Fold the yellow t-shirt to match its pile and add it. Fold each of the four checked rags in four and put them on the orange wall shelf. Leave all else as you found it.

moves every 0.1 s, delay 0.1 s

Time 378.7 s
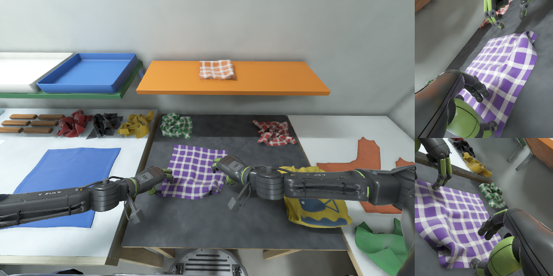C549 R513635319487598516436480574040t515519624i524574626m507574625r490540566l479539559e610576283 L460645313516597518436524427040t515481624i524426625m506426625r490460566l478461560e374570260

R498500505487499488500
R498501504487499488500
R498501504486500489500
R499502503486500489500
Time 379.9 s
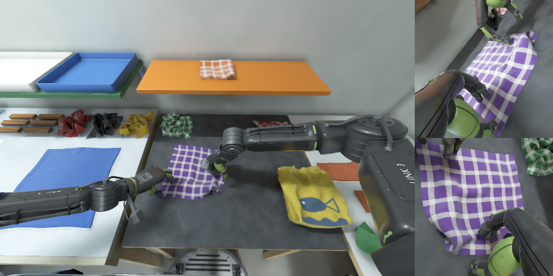C549 R513642321525593471439538570040t515519624i524574626m507574625r490540566l479539559e588564302 L460644313516597518436524427040t515481625i524426625m506426625r490460566l478461560e375569260

R501506499
hold
hold
R501500499
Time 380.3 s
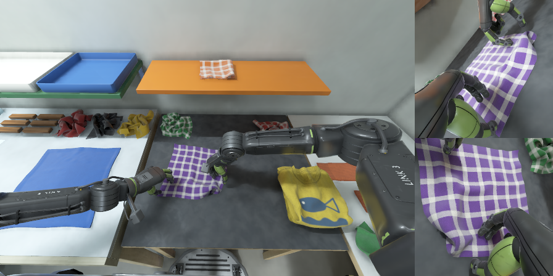C549 R513644321525593472439537570040t515519624i524574625m507574625r490540566l479539559e588566302 L460644313516597518436524427040t515481624i524426625m506426625r490460566l478461560e375569260

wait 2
R499500501i500501500
R497500504
R495499507
R493499508i500502500
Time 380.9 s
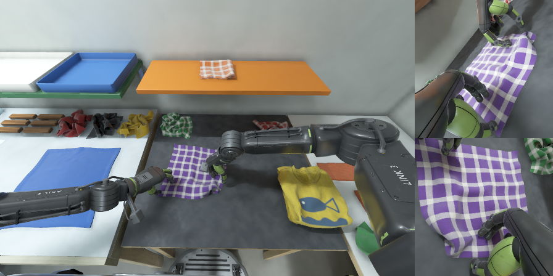C549 R511645323525593472439538570040t515519624i524573625m507574625r490540566l479539559e586566302 L460644313516597518436524427040t515481624i524426625m506426625r490460566l478461560e375569260

R492499509i500502500 Lt499505500
R493499510i500502500
R493500510
R493500510 Lt499504500
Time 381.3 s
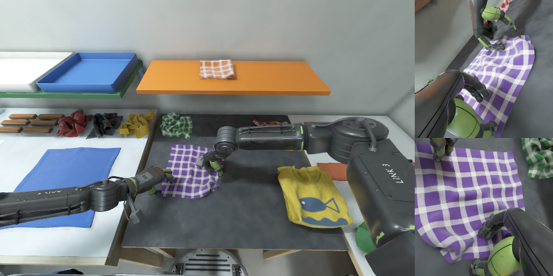C549 R508645327525593472439538570040t515519624i524574625m507574625r490540566l479539559e582566304 L460644313516597518436524427040t515481624i524426625m506426625r490460566l478461560e375569260

R493499509
R493499509i500503501
R492499509
R493500509e487499504
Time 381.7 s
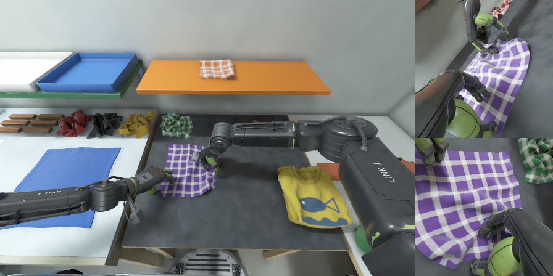C549 R505644332525593472439538570040t515519624i523574625m507574625r490540566l479539559e578567305 L460644313516597518436524427040t515481624i524426625m506426625r490460566l478461560e375569260

R495500508 Lt499503501
R497500506
hold
R500500500i501503500
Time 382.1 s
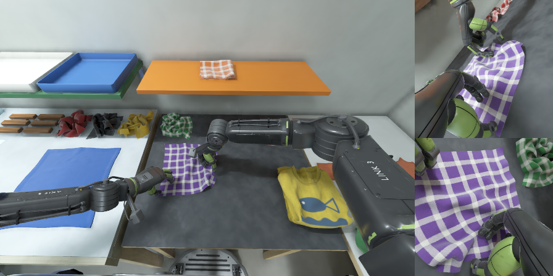C549 R503645334525593472439537570040t515519624i523573625m507574625r490540566l479539559e575566306 L460644313516597518436524427040t515481625i524426625m506426625r490460566l478461560e375569260

Ri501504500
hold
R501499499 Lt500503500
R503495497502500501500
R505490496504500503500
R506486494507500506500i500499500
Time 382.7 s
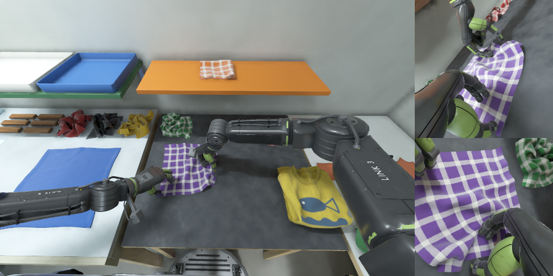C549 R503644334524594474439535571041t515519624i524577625m507574625r490540566l479539559e578566305 L461645313516597518436524427040t515481624i524426625m506426625r490460566l478461560e375569260

R507486492509500507500i500498500 Lt500502500
R505490490511500509500
R502496488512500511500i500498500
R499500485513500512500 Lt500502501
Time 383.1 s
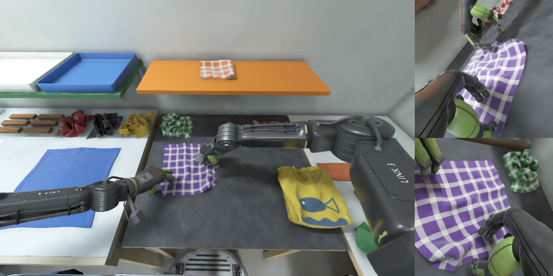C549 R505639331512598488435517574040t515519624i524575625m507574625r490540566l479539559e589566301 L460645313516597518436524427040t515481624i524426625m506426625r490460566l478461560e375569260

R498500484514500512500
R498500484514500512500
R499501485514501511500e518525480
R500501489513501511500
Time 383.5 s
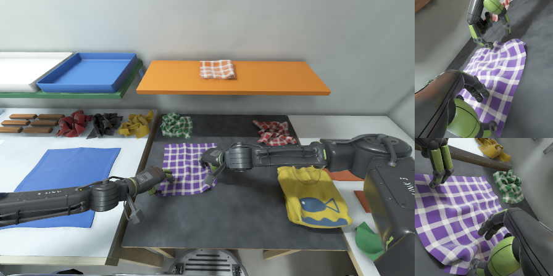C549 R503640325492599510435487575040t515519624i524574625m507574625r490540566l479539559e597576293 L460644313516597518436524427040t515481625i524426625m506426625r490460566l478461560e375569260

R500502493512500510500
R501508496508499506500
R501512498
R501512500 Lt500502500
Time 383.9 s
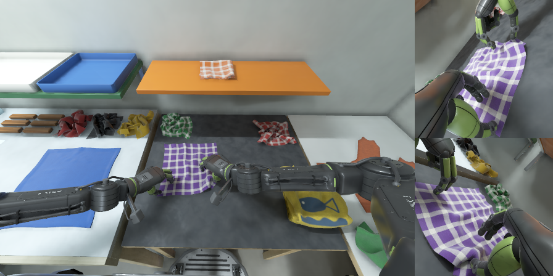C549 R502642323482596521437472572040t515519624i524574625m507574625r490540566l479539559e601584287 L460645313515597518436524427040t515481625i524426625m506426625r490460566l478461560e375569260

R500510499
R501506499
R501503499
Rt500499501
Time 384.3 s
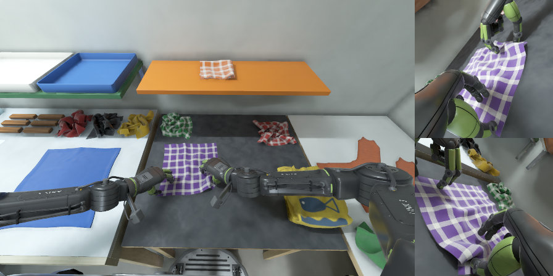C549 R502645323482596521437472572039t515520624i524574625m507574625r490540566l479539559e601586286 L460645313516597518436524427040t515481624i524426625m506426625r490460566l478461560e375569260

hold
Rt500498501
hold
Rt500497501
R503503496
R505503492
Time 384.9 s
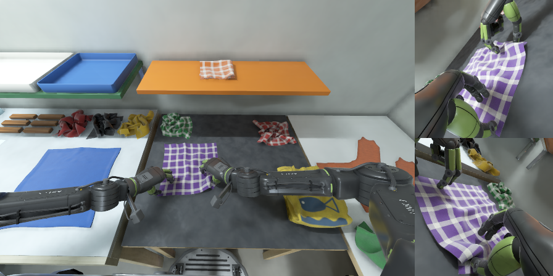C549 R502645323482596521437473572038t515521624i524574625m507574625r490540566l479539559e601586286 L460645313516597518436524427040t515481624i524426625m506426625r490460566l478461560e375569261

R509503488t501495500 Lt501502500
R512503485499501499500t501493500e510499492
R514502483t501492501e511498492
R514502484t500491501
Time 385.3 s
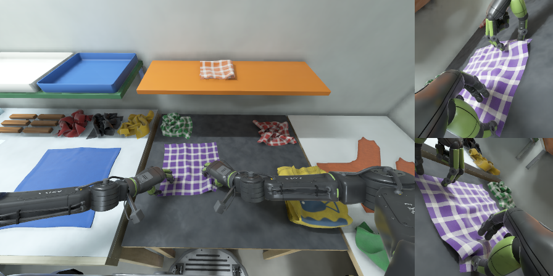C549 R506645318483596521437473573037t515522624i524574625m507574625r490540566l479539559e605586283 L460645313516597518436524427040t515481624i524426625m506426625r490460566l478461560e375569260

R515502486t500492501
R516503487499500499500t500492501 L501501498
R516503488t500492501 L505501497500501500500
R517503489 L509500496t500501501
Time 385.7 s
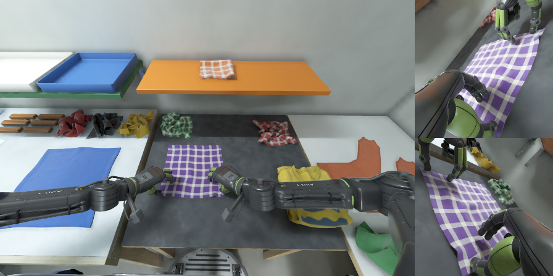C549 R511645313483597520437474573038t516521624i524574625m507574625r490540566l479539559e610584278 L460644313515597518436524427040t515481624i524426625m506426625r490460566l478461560e375569261

R518503490499500499500t499492501 L513500495500501500500
R520503491 L517501494
R520503492t497491500 L521501492500501500500
R520503493 L523501491500502500500t500503500
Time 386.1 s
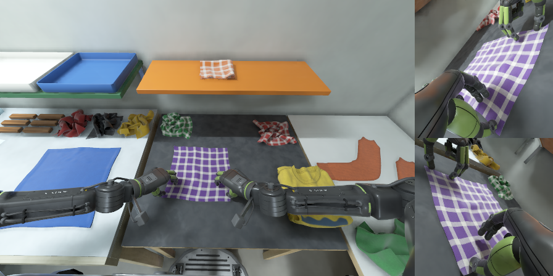C549 R518645310484597519437475573039t517520625i524574625m507574625r490540566l479539559e616582272 L466644311516597518435524428038t515479625i524426625m506426625r490460566l478461560e377573264

R518503494 L520501493t501504500
R514503496t497492500e508492493 L515501495
R508503497499500499500e504494498 L508500497
R504503499t497493501
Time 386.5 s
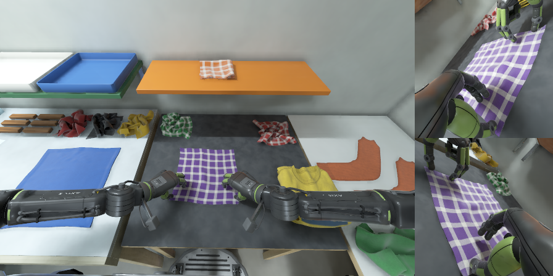C549 R524645308484597519437475573041t516518624i524574625m507574625r490540566l479539559e619579269 L473644309516597517434524429040t514481624i524426625m506426625r490460566l478461560e380576268

L501501499
hold
R502503499500499499500t499500500i500498500m500498500 Lt500501500i500499500
R501504499497497497500t500504500i499497500 L501502500497500503500t500495500i500502500m500502500r500500499l501500499
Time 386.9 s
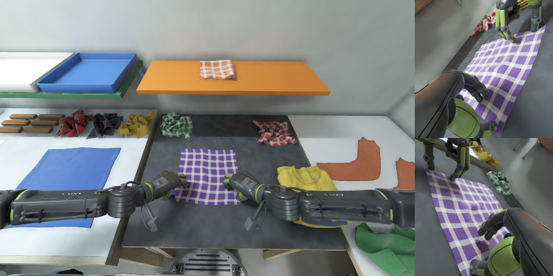C549 R524645308485597518436477573040t515519624i524574625m507574625r490540566l479539559e620579270 L474645309516597517434524429040t515481624i524425625m506426625r490460566l478461560e380576268

R500505500495494494500t500502500i500499500 L501502500494500506500t500498500
R499505500493492493500t501506499i499497499m500497499 L501503501493500507500t501495499m500503499
R498505500492492493500t500500501i500501500m499500500 L501502501492500507500t500501500m499500500
R497505499493492493500t500499500i500501500m500501500 L501502501492500507500m500499500r500500501
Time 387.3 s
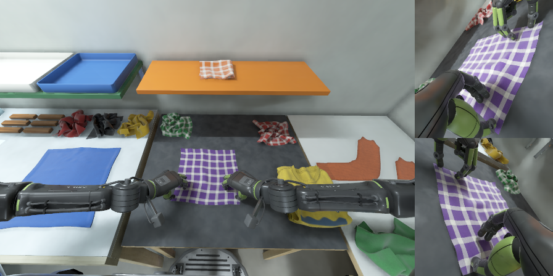C549 R524646307492599509428488569032t515523624i523571625m506571625r490540566l479539559e616573277 L474646308508599509433512427033t515476624i523427625m506429625r490460566l479461559e383574274

R497504499493493493500t500497501 L501502501493500506500t500504501
R499504499495496495500 L500501500496500504500
Rt500497501 Lt500504501
L499500498
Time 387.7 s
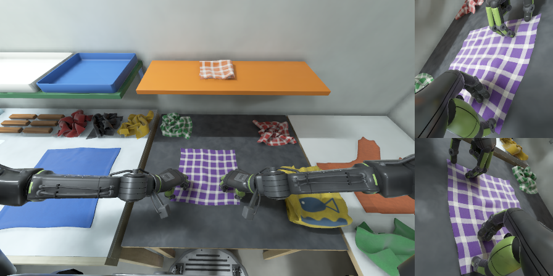C549 R523647307500600500423499563035t515523624i524572625m506573625r490540566l479539559e613569282 L474646308501600501432501427035t515478624i523428625m506427625r490460566l479461559e385572278

Rt500497500 Lt499503501
hold
Rt501500500i500498500m500498500 Lt499500500i500501500m500502500
Rt501503500i500496500m500496500 Lt500495500i500504500m500504500
R500502499i500496500m500496500 L501501500m500504500
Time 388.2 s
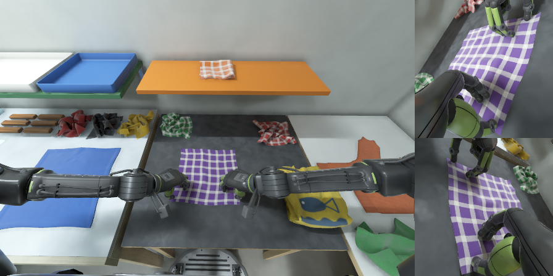C549 R523647307500600500423499563033t515523624i524571625m506571625r490540566l479539559e613569282 L474646308500600501432501427034t515478625i523429625m506429625r490460566l479461559e385572278

R499502500i500496500m500495500 L502501502t500495500i500504500m500504500
R498502501t500503500i500496500m500496500 L503501503t500495499i500504500m500504500
R498502502i500496500m500495500 L503501502t500494499i500504500m500504500
R498502502t500498500i500496500m500495500 L502501502t500495500i500504500m500504500
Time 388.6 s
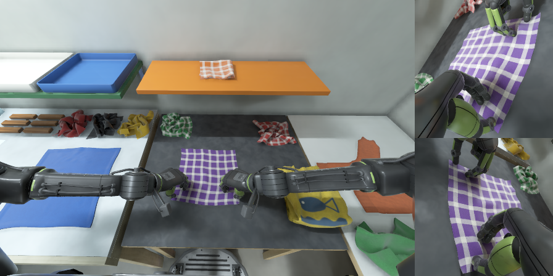C549 R522647308500600500423500563027t515525624i524566625m506566625r490540566l479539559e612569284 L474646309500600500432500427024t515473624i523434625m506434625r490460566l479461559e386573280

R498502501i500496500m500495500 L502500502i500504500m500504500
R498502501i500496500m500495500 L502500502t500497500i500504500m500504500
R498502501i500496500m500495500 L502501502t500496500i500504500m500504500
R498502501i500496500m500495500 L502501502t500495500i500504500m500505500
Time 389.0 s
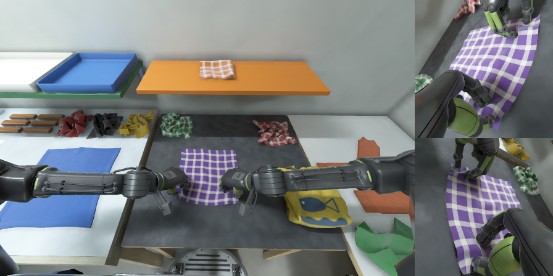C549 R521647308500600500423500563024t514521624i523561625m506560625r490540566l479539559e611569284 L475646310500600500432501427016t515469624i523439625m506439625r490460566l479461559e387573280

R499502501i500496500m500495500 L503500501i500504500m500505500
R499502501i500496500m500495500 L503501502t500495500i500504500m500505500e503498505
R498502501i500496500m500495500 L502501502t500495500i500504500m500505500e503498504
R498502501i500496500m500495500 L502501502t501495500i500504500m500505500e502500502
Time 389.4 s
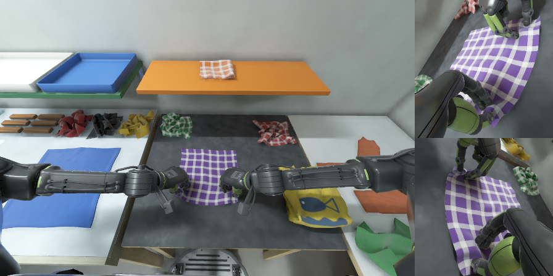C549 R521647309500600500423500563019t514521624i523555625m506554625r490540566l479539559e610570285 L476646311500600501432501427005t515465625i524444625m506445625r490460566l479461559e388572282

R499502501i500496500m500495500 Lt501495500i500505500m500505500e501502500
Ri500496500m500495500 Lt501494500i500505500m500505500
Ri500496500 L500501499t500496500i500505500m500506500
Ri500496499 Lt500498499i500506498
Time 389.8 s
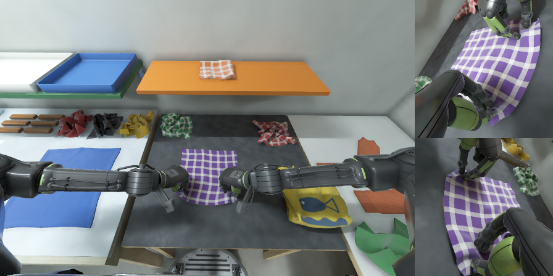C549 R520647310500600500423500563012t514521624i523550625m507548625r490540566l479539559e610570286 L477646312500600501432501427000t515462626i524447626m507449627r490460566l479461559e389572282

Rt501507499i500499499m500498499 Lt501490497i499505498m499505497r500500499
Rt501514498i499497498m499495497r500500498l500501498 Lt502482494i498507497m499507495r500500497l500500498
Rt502520496i498495498m499492496r500500497l501500497 Lt503475491i496509496m498510494
Rt502516496l501500497 Lr500500497l501500497
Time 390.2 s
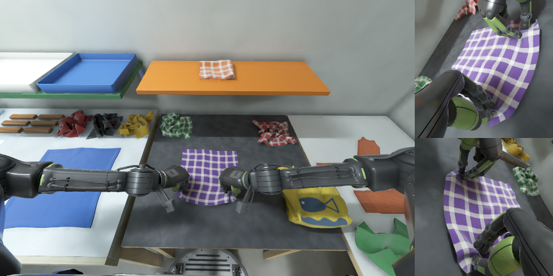C549 R520647310500600500423500563001t515529623i523546624m506544623r490541565l479539558e610570285 L477646312500600501432501427000t514462625i525449625m507450626r490460565l479461558e388572282

Rt501512497i498494498r500500497l501501498 Lt503478492m499510495r500500497
Rt501511497r500500497l500500498 Lr500500497l501499498
Ri498493497l500500498 L499500500r500500497l500500498
R501499499t501512497r500500497l500500498 L499499500r500500497l500500498
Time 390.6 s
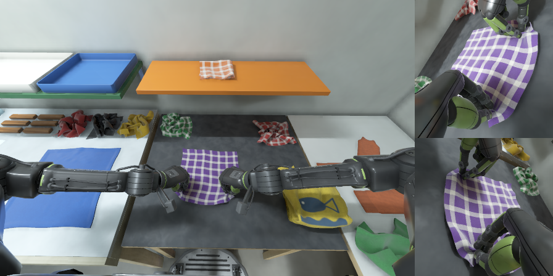C549 R520647310500600501423499563000t515534622i522546624m506542623r490540561l479539555e610570285 L477646312501600501432501427000t513461625i523449625m505451626r490460561l479460555e389572282

R501497499l500501498 L499497499l500500498
R500495499r500501497l500501498 L500494499r500499497l500499498
R500492499t502511497l500501498 L500492500l500499498
R500489499 L500490500
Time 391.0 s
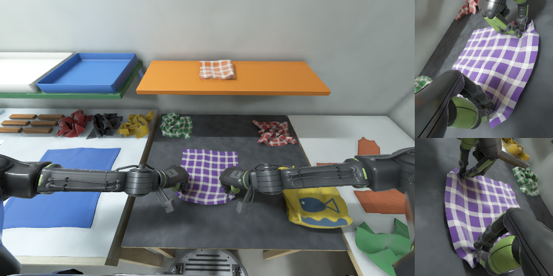C549 R520646309500600500423500563000t515536623i523547624m506541622r490541558l479540552e610569285 L477645311501600501432501427000t513460625i523449625m505451626r490460558l479460553e388571282

R501488500r499501499l500501499 L500488500r499499499l500499499
R501488500e500489503 L499487500
R501488501r500501499 L499488501r500499499l500499499
R501489501r500501499 L499489501r500498499
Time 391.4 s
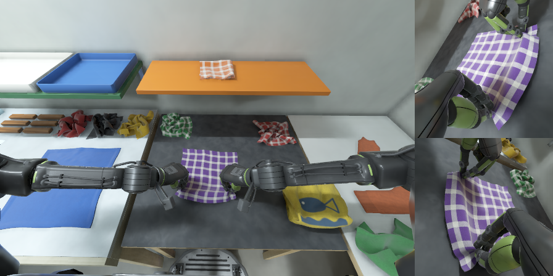C549 R520641310500600500423499563000t516536623i523547624m506541623r490542557l478542551e611565286 L476640312501600501432501427000t513460625i523449625m505451626r490459557l478459551e387569282

R501492501 L499492501
L500496500
hold
hold
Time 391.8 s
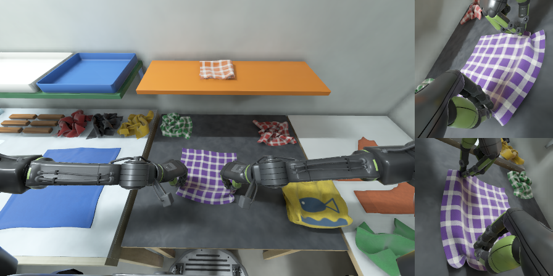C549 R520639310500600500423500564000t516537623i522545624m506542623r490543556l478542551e611563286 L476638312501600501432501427000t513460625i523449625m505451626r490457556l478458551e387567282

hold
Ri499496498m499501499
Ri499497498 L501500499
hold
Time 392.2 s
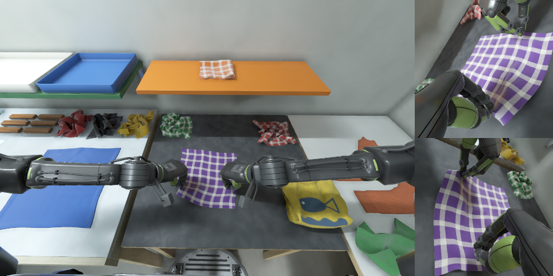C549 R520639310500600500423500563000t516538623i523546624m506543623r490543556l478542551e611563286 L476638312501600501432501427000t513460625i523449625m505451626r490457556l478458551e387568282

Rt500506497i499497498m500500499r500501499l500501499
Rt499497500i501500500m501504501r500501498l500501498
Rt499494501i501501501m501504502r500501500l501500500
Rr500499502l500499501
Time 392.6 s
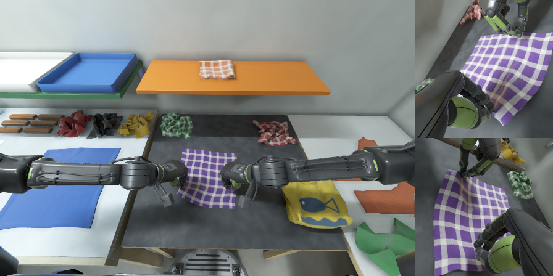C549 R520639310500600500423500563000t516537622i523548624m506546623r490543555l478542550e611563286 L476638312501600501432501427000t513460625i523449625m505451626r490457556l478458551e387568282

R500501496t500494501i500506501m500507502r500499502l501499503
R499502494500502500500t500490501i501515502m500518502r500498506l501498506
R499502493500503500500t500486501i501521501m500521501r500497506l501498507
R499503492500503499500t500488501i500520500m500518500r500498507
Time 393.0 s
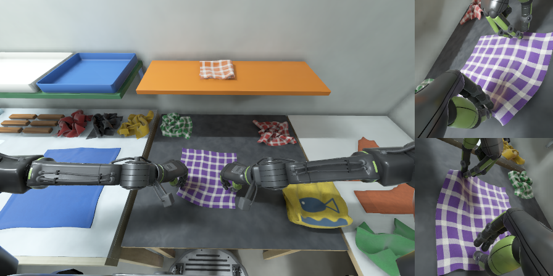C549 R520640309500600500424500565022t515525624i525562627m506563626r490541561l479540556e611565285 L476638312501600501432501427000t513460625i523449625m505451626r490457556l478458551e387568282

R499503492500503499500i499513499m500512500l500499504
R499503492500503500500i499507499m500507500l500500502
R499503492499502500500r500500502l500500501
R499503493499502499500
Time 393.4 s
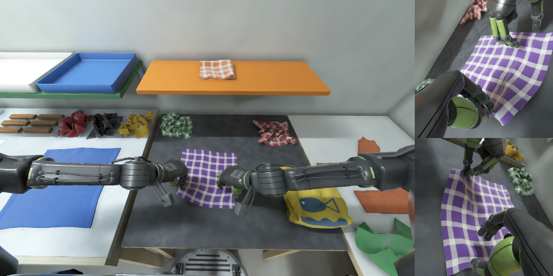C549 R520641306500600500427500568041t515518624i524575626m506575625r490540565l479539560e611568285 L476638312501600501432501427000t513460625i523449625m505451626r490457556l478458551e387568282

R498503492499503499500
R499503492500503499500
R499503492500503500500
R499503492500502500500
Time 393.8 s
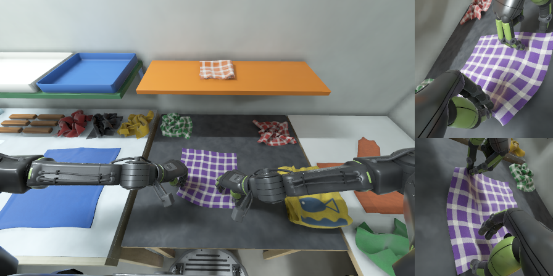C549 R519643303502600499429502571042t515518624i523575625m506575625r490540566l479539560e610571285 L476638312501600501432501427000t513460625i523449625m505451626r490457556l478458551e387568282

R499505495
R500507498
R500507499
R500506499500501500500
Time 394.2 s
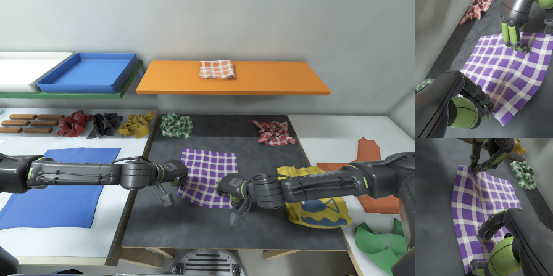C549 R519646301502600499430502572042t515518624i523575625m506575625r490540566l479539560e609574284 L476638312501600501432501427000t513460625i523449625m505451626r490457556l478458551e387568282

R500504499
R501503500500500500500
R501503499
hold
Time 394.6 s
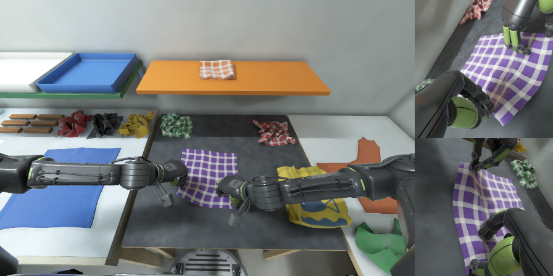C549 R519647302501600499431501572041t515518624i523574625m506575625r490540566l479539560e609575284 L476638312501600501432501427000t513460625i523449625m505451626r490457556l478458551e387568282

hold
R501503500t500506500i500496500m500496500
R500502501
R499502501i500496500m500496500
R499503501t500505500i500496500m500496500
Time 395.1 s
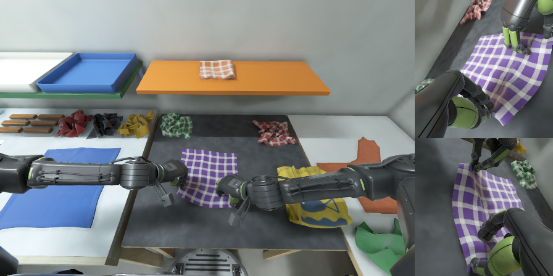C549 R518647302501600499431501572034t515522624i523571625m506571625r490540566l479539560e609575285 L476638313501600501432501427000t513460625i523449625m505451626r490457556l478458551e387568282

R499502501m500496500
R500502501t500504500i500497501m500496501
R499502501t500505500i500497501m500496501
R499503501t500505500i500496500m500496500
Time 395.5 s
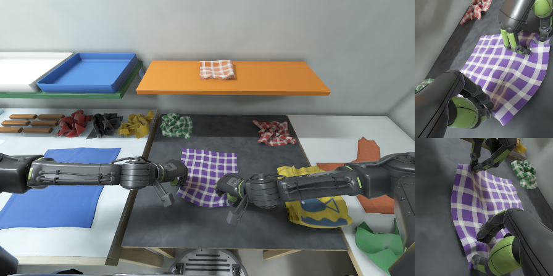C549 R517647303501600499431501572025t515526625i523567625m506566625r490540566l479539560e608575286 L476638313501600501432501427000t513460625i523449625m505451626r490457556l478458551e387568282

R499503501t500505500i501495500m500495500
R500503501t500505500i501496500m500495500
R500503501t500505500i500496500m500495500e496498504
R499503501t500505500i500496500m500495500
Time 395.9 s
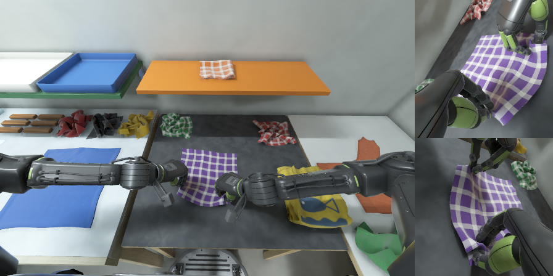C549 R516647304501600499431502572014t515531625i524560625m506560625r490540566l479539560e607574287 L476638313501600501432501427000t513460625i523449625m505451626r490457556l478458551e387568282

R499503501t500505500i500496500m500495500
R499503501t500506499i500496500m500495500
R499503501t500506499i500496500m500495500
R499503502t500506500i500496501m500495500
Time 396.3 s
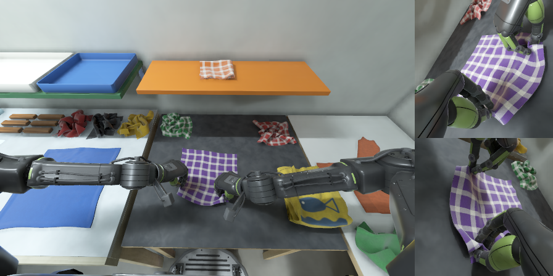C549 R515647305502600499431502572002t515537624i524554625m506553625r490540566l479539560e605574288 L476638313501600501432501427000t513460625i523449625m505451626r490457556l478458551e387568282

Ri500496500m500495500
Rt501500500i500496500m500495500
Rt501504499m500499499
Rt501514496i499495498m499495497r500501499l500500499
